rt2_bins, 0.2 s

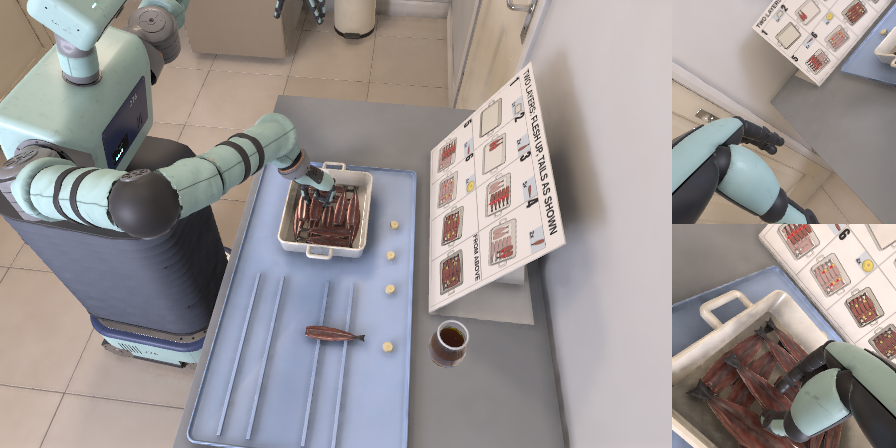R 552 -38 30, -13 -1 -99, 99 7 -13, 11, tips 13 23 104, 13 57 105, 6 37 58. L 434 323 225, 0 0 -100, -100 0 0, 81, tips 13 10 103, 18 -89 104, 3 -90 105. Base. Camera 725 -654 827, -12 58 -81, 98 20 0

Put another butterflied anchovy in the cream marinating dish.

0 128 128 128 128 128 128 232 129 127 128 128 128 128 128 128 128 128 128 128 128 128 128 0 128 128 128 128 128 128 128 128 128 128 128 128
